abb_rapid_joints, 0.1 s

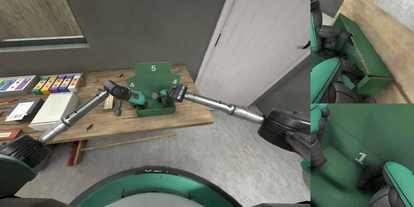R joints 54 36 -77 99 32 -56 59, 493 -34 16, -4 13 -99, 97 25 -1, 41, tips 15 18 123, 23 73 125, 7 76 123, -10 40 61, -21 40 55. L joints 30 39 -42 105 57 -65 -46, 460 108 29, 26 14 -96, -16 98 10, 22, tips 16 -34 123, 23 -72 125, 6 -70 124, -10 -41 62, -21 -40 56. Torso joints 333. Base. Head 1 50. Camera 93 0 533, 62 1 -79, 2 -100 0
T_ROB_R: MoveAbsJ [54.3,36.1,-77.0,99.2,32.4,-56.1,58.5], vmax, fine, tool0;
T_ROB_R: g_MoveTo 41.1;
T_ROB_R: Set_thumb [15.0,18.4,123.3];
T_ROB_R: Set_index [22.7,72.9,124.9];
T_ROB_R: Set_middle [6.5,76.2,122.7];
T_ROB_R: Set_ring [-9.8,39.7,61.4];
T_ROB_R: Set_little [-20.8,39.6,54.9];
T_ROB_L: MoveAbsJ [30.0,39.0,-42.3,104.6,56.7,-65.1,-46.3], vmax, fine, tool0;
T_ROB_L: g_MoveTo 21.7;
T_ROB_L: Set_thumb [15.9,-34.4,123.1];
T_ROB_L: Set_index [23.2,-71.9,125.3];
T_ROB_L: Set_middle [6.3,-70.4,124.5];
T_ROB_L: Set_ring [-9.8,-41.3,61.5];
T_ROB_L: Set_little [-21.1,-40.1,55.9];
Set_torso [333.3];
Set_base [0.0,0.0,0.0];
Set_head [0.9,49.6];

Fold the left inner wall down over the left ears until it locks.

T_ROB_R: MoveAbsJ [53.4,35.6,-77.6,97.4,32.6,-54.8,58.2], vmax, fine, tool0;
T_ROB_R: g_MoveTo 42.0;
T_ROB_R: Set_thumb [14.9,19.4,124.3];
T_ROB_R: Set_index [23.8,76.3,124.6];
T_ROB_R: Set_middle [6.6,77.2,124.7];
T_ROB_R: Set_ring [-9.8,40.7,59.4];
T_ROB_R: Set_little [-20.8,40.6,53.9];
T_ROB_L: MoveAbsJ [27.1,41.1,-38.6,103.1,66.2,-59.9,-54.6], vmax, fine, tool0;
T_ROB_L: g_MoveTo 4.8;
T_ROB_L: Set_thumb [15.9,-44.4,120.1];
T_ROB_L: Set_index [22.4,-63.2,123.6];
T_ROB_L: Set_middle [6.1,-64.0,122.3];
T_ROB_L: Set_ring [-9.8,-41.0,62.0];
T_ROB_L: Set_little [-20.6,-40.3,55.7];
Set_base [-0.1,0.0,0.0];
Set_head [1.0,49.5];
